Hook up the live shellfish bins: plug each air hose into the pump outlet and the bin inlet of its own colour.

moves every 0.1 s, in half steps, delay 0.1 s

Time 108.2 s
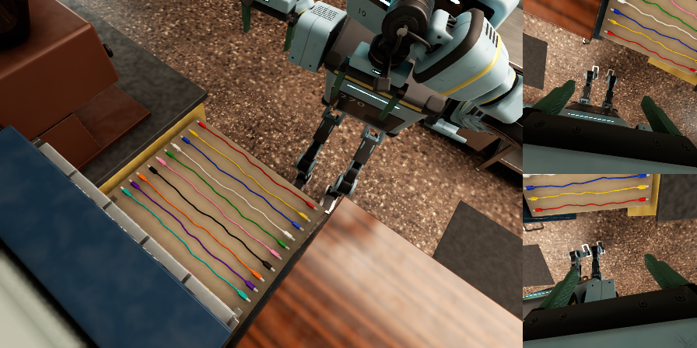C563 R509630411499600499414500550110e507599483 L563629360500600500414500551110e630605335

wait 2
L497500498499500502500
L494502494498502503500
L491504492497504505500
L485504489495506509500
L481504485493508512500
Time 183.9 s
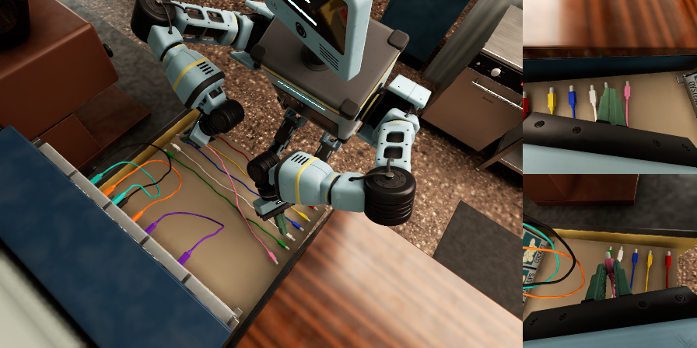C563 R450694374433573515528505596014e437626418 L527709304531574440415492447000e572635304

L490514481499496497500
L482526467500494493500
L476534454501490491500
L475536451501490491500
L477532456500492493500
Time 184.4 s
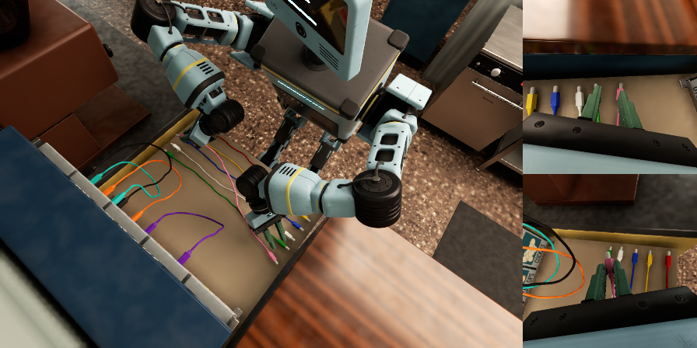C563 R449694374433573515528505596014e437626418 L522716294539572443419498442028e566642305

L484524468499494495500
L490514481499496497500
L496506491
L497502498500500500500
L500500500
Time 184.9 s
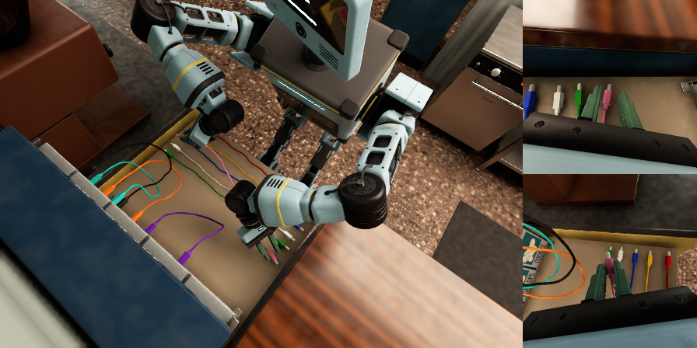C563 R450694374433573515528505596014e437626418 L519720289543571444421500439028e563646305

hold
L500500500
L500504500
L499510502
L499516502
L500520500
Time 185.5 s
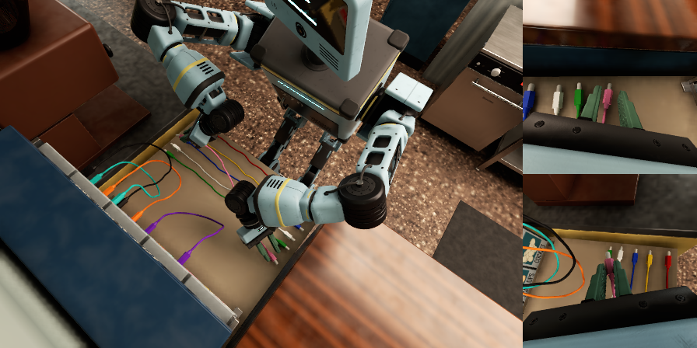C563 R450694374433573515528505596014e437626418 L519721290543571444421500439028e563647305

L500520500
L500516500
L500512500
hold
L500502500
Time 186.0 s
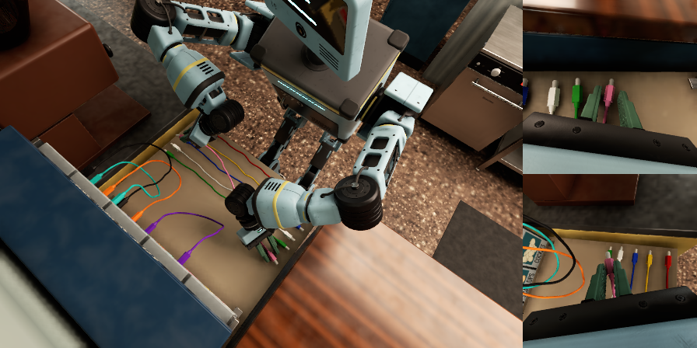C563 R450694374433573515528505596014e437626418 L519725290543571444421500439028e562649305

L500500500500500500472
hold
hold
hold
hold
